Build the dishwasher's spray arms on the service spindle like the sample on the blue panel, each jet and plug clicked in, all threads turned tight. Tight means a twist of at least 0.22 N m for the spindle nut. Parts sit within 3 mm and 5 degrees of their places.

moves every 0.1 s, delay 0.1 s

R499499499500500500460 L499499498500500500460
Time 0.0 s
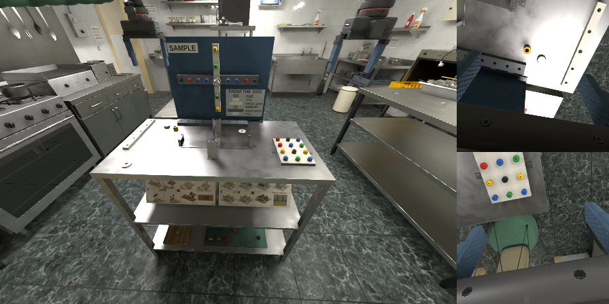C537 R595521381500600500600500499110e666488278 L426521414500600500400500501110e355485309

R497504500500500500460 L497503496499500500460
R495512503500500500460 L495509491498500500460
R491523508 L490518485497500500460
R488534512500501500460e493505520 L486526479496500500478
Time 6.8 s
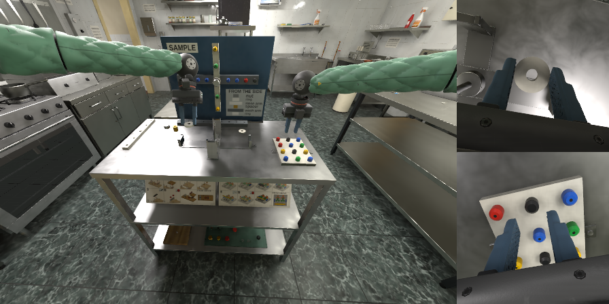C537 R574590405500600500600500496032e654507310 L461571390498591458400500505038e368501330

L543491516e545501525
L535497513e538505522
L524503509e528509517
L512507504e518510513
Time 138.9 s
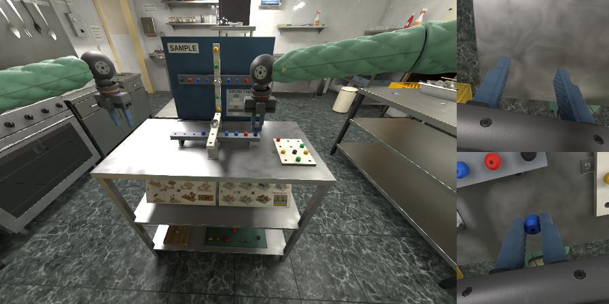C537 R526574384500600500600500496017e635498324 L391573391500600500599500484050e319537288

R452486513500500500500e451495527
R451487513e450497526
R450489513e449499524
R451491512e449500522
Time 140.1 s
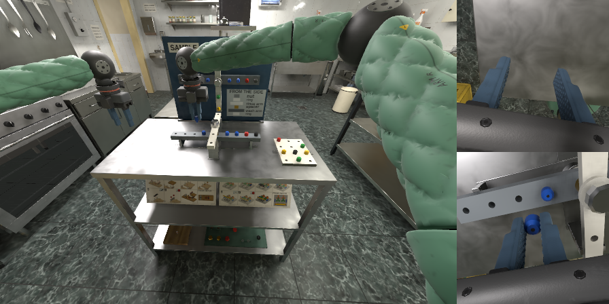C537 R464573402501600499600499496017e577497348 L392573391500600500599500484050e320536288

R495522501
R499513499
hold
hold
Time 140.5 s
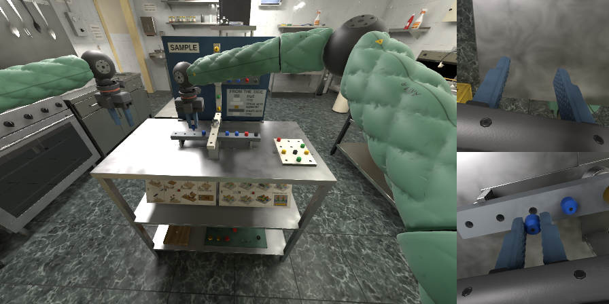C537 R460583403500600500600500496017e573503350 L392573391500600500599500484050e320536288

R501498499
hold
hold
hold
R502498499
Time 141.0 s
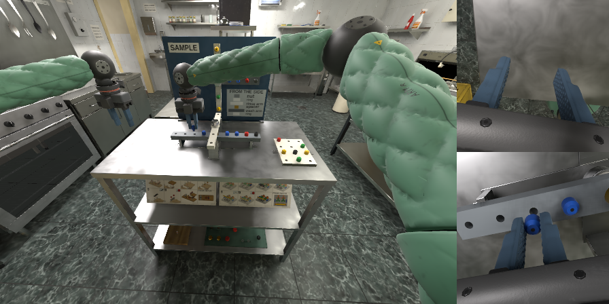C537 R460583403500600500600500496017e573503350 L392573391500600500599500484050e320537288

hold
R502498498
hold
hold
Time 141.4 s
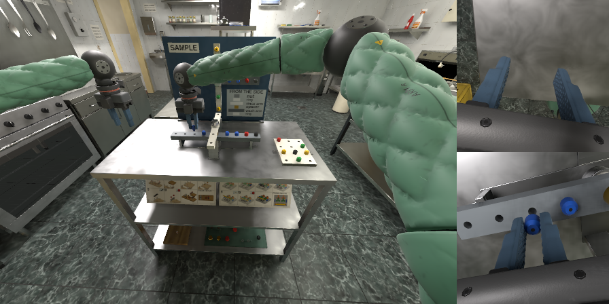C537 R460583403500600500600500496017e574503350 L392573391500600500599500484050e320536288

R501504499
R500509499
R500510499
R501509499
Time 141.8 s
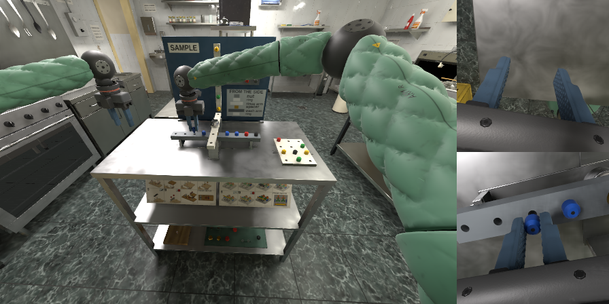C537 R460586403500600500600500496017e573504351 L392573391500600500599500484050e320537288

R501509499
R501509499e492509504
R501510498
R501510498
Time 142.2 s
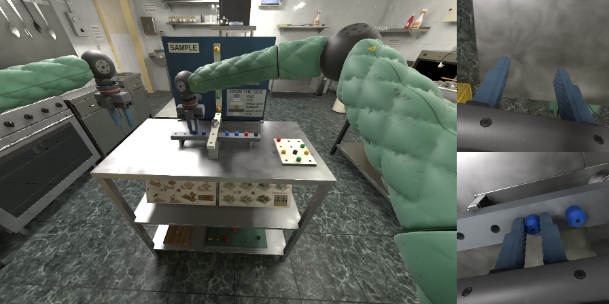C537 R460590403500600500600500496017e573506352 L392573391500600500599500484050e320537288

R501510498500500500500
hold
R501506499
R501502499
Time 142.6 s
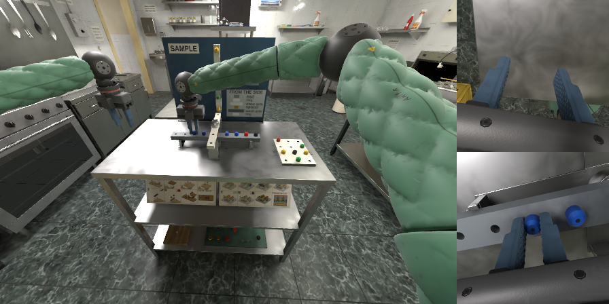C537 R460590404500600501600500496017e573506352 L392574391500600500599500484050e320537289

R501499499
R501497499
hold
R501497498
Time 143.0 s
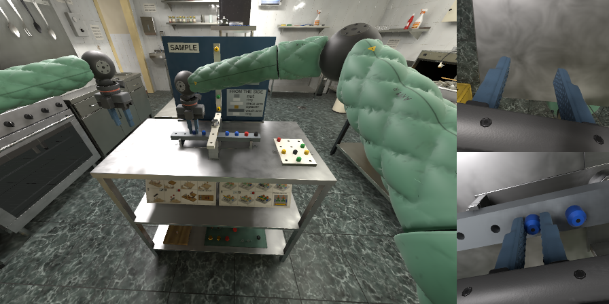C537 R460590403500600500600500496017e573506351 L392573391500600500599500484050e320537289

hold
hold
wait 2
R501493499
R501488499
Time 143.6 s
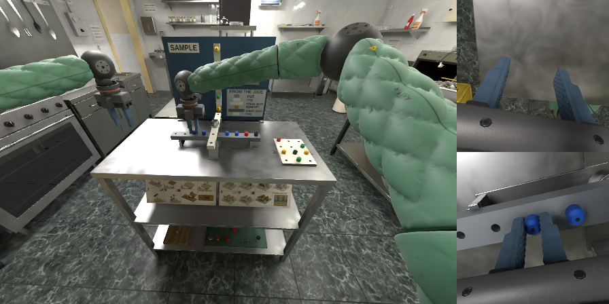C537 R460589403500600500600500496017e573505351 L392573391500600500599500484050e320537288

R502485499
R501487499
R501491499
hold
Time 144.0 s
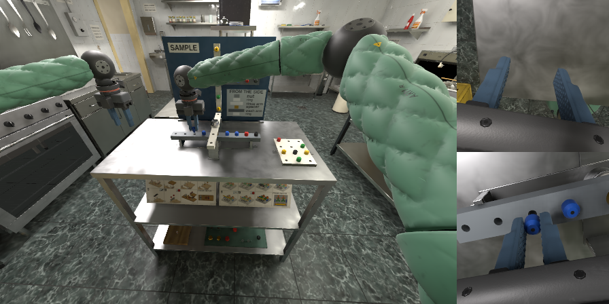C537 R460585403500600500600500496017e574503351 L392573391500600500599500484050e320536288

hold
hold
R501497499
R501497499501500500500
R501502498
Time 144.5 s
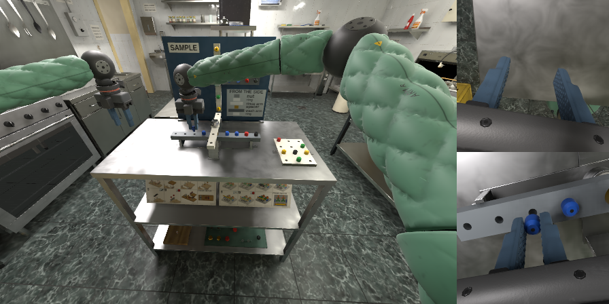C537 R460584403500600500600500496017e574503350 L392573391500600500599500484050e320536288

R501507498
R501509499e492509504
R500509499
R500509499
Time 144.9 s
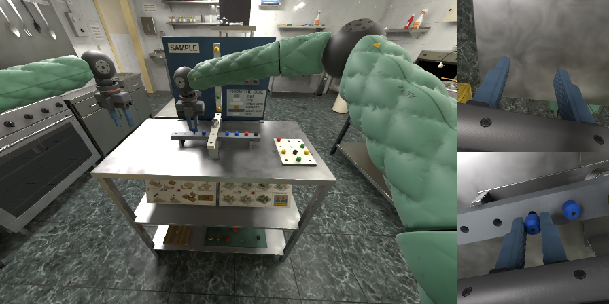C537 R460587403500600501600500496017e573504351 L392573391500600500599500484050e320536288

R501511499
R502510499
R501510499
R501511499
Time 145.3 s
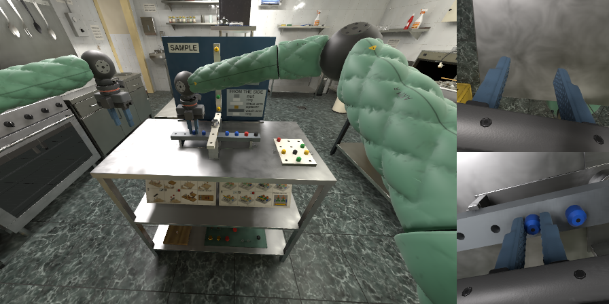C537 R460590403500600501600500496017e573505352 L392573391500600500599500484050e320537289

hold
hold
hold
hold
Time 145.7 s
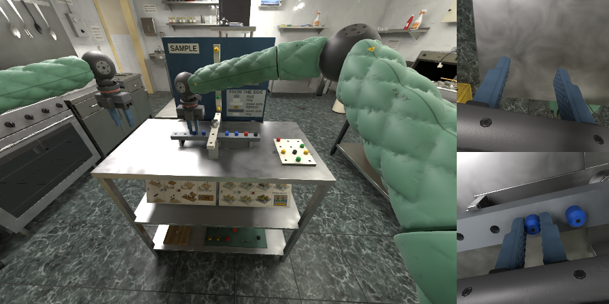C537 R460590404500600501600500496017e572506352 L392573392500600500599500484050e320537290

R501505499
R501501499
R501498499
R501496499
hold
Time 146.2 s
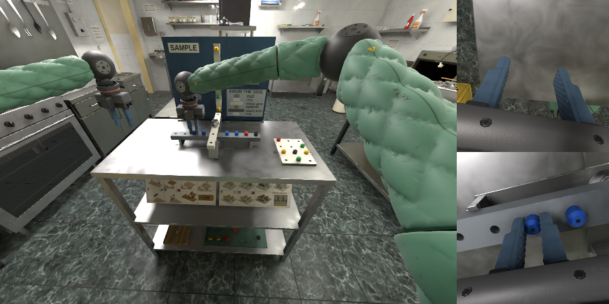C537 R460590403501600501600499496017e573506352 L392573391500600500599500484050e320537289

R501496498
hold
hold
R501497498500500500515
R501498498
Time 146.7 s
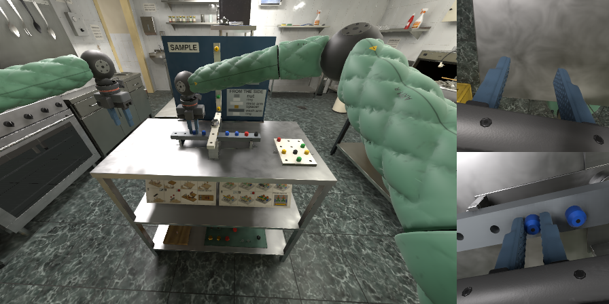C537 R460590403500600501600500496017e573505351 L392573391500600500599500484050e320536288

hold
R501498499
R501498500
R501496500
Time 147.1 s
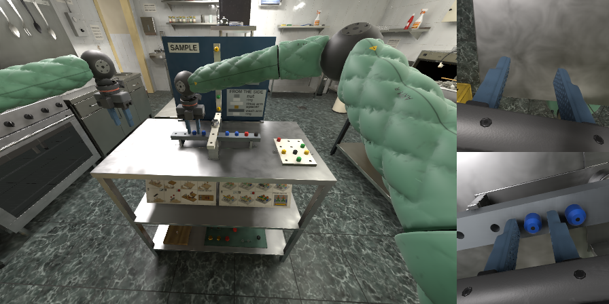C537 R460590403500600501600500496032e573505351 L392573391500600500599500484050e320536288

R501488499
R502479498e495496499
R506469498e499490496
R511463499e503489495
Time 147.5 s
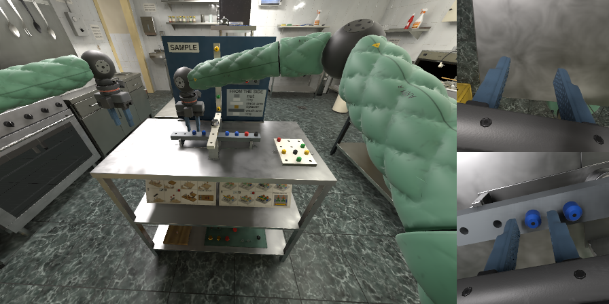C537 R460585403500600501600500496032e574503350 L392573391500600500599500484050e320536288

R520465500
R528470500
R539478500
R547484501e533499493
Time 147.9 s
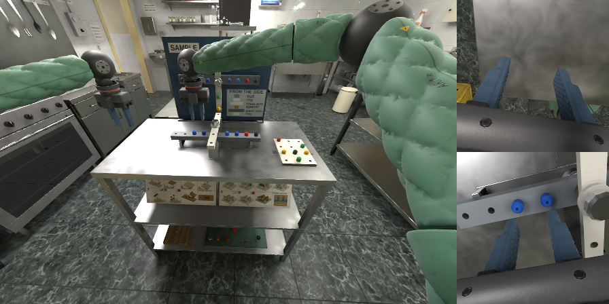C537 R468571403500600501600500496032e581497347 L392573391500600500599500484050e320537289

R551493501e535502493
R552499501e536506493
R552504501e536510493
R550507500e534512493
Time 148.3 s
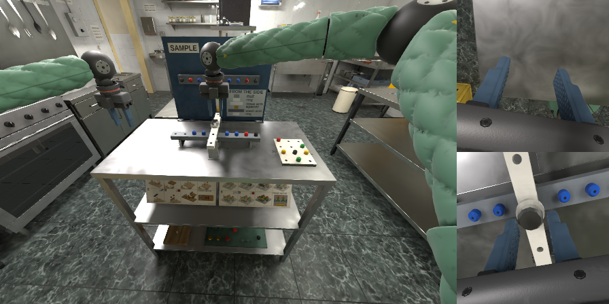C537 R489568404500600501600500496032e600495341 L392573391500600500599500484050e320537288

R551509501e535513492
R551511501499500500500e532513492
R551513500e532514491
R550513500e531515490
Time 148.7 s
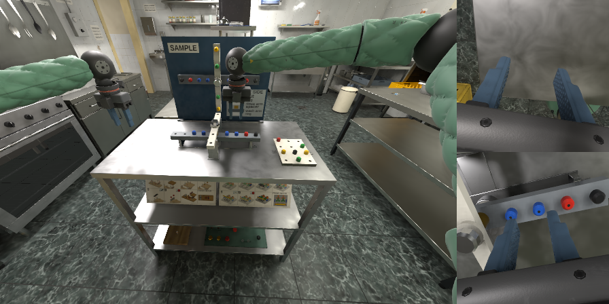C537 R511572405500600501600500496032e617499336 L392573391500600500599500484050e320537288

R550514500e531516489
R550515501e529517489
R550516501e528517489
R550518501e527517488
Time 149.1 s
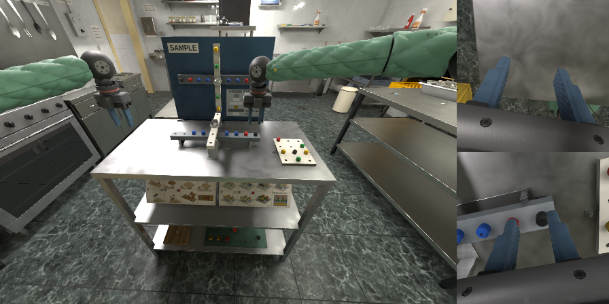C537 R532579405500600500600500496032e633504329 L391573391500600500599500484050e319537288

R549520500e525518489
R546521500e522519490
R539523500e517518493
R531524500e512516496
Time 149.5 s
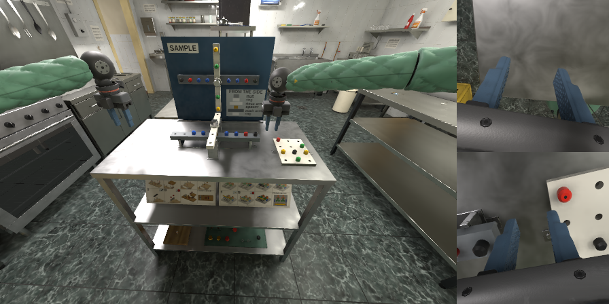C537 R553588406500600500600500496032e646510321 L391573391500600500599500484050e319537288

R519523500
R509521500
R503515499
R501509499
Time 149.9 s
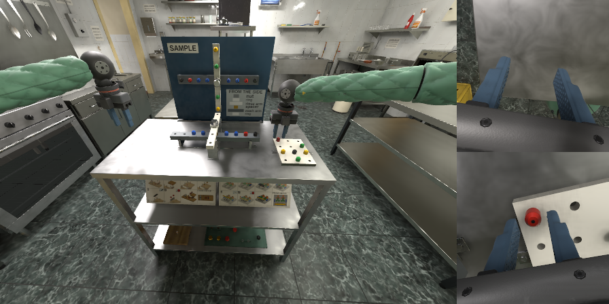C537 R562599406500600500600500496032e651516319 L391573391500600500599500484050e319537288

R500504499
hold
hold
hold
hold
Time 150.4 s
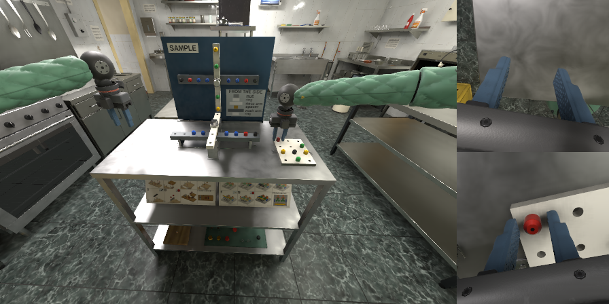C537 R562602406500600500600500496032e651517319 L391573391500600500599500484050e319537288

hold
hold
hold
R500499499500500500468
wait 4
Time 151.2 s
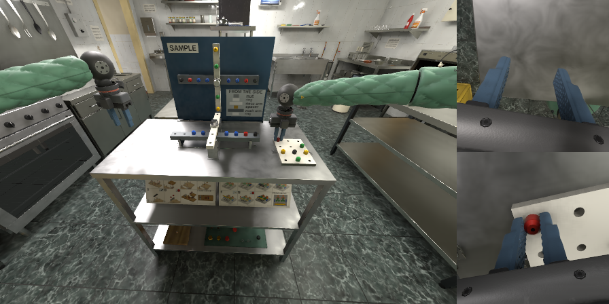C537 R562602406500600500600500496017e651517320 L391573391500600500599500484050e319537288

hold
R501493499
R501485499
R497476499
R489470498e489489506
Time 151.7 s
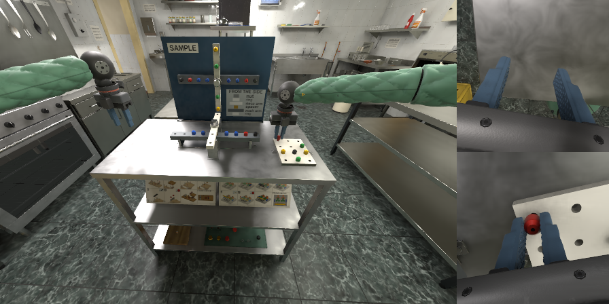C537 R562598406500600500600500496017e651516319 L391573391500600500599500484050e319537288

R478468498e482484510
R466467498e475483515
R459471498e470487520
R455475498e467489522
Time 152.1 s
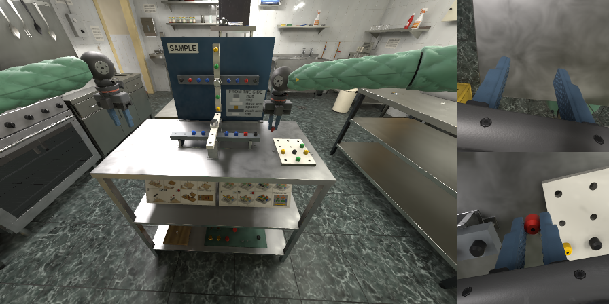C537 R550584406500600500600500496017e645509321 L391573391500600500599500484050e319537288

R453479497e465490522
R452480497e462490522
R451481497e460491522
R452483498e460493521
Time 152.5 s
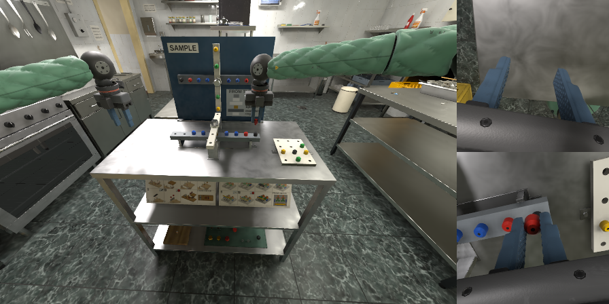C537 R529575405501600500600499496017e631502329 L391573391500600500599500484050e319537288

R450483497500500501500e458493521
R450485498e456494520
R450486497e455496519
R449487497e454498519
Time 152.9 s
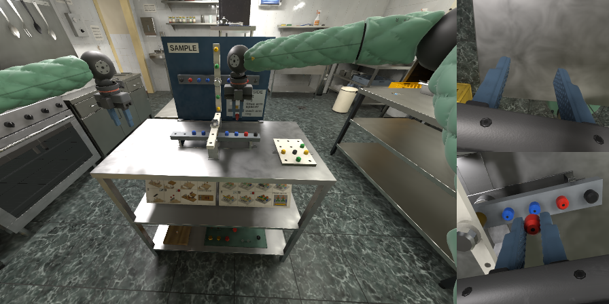C537 R507569405500600500600500496017e615497336 L391573391500600500599500484050e320537288

R451488498e453498518
R451490498e452500516
R450492497e451502515
R449495497e450505515
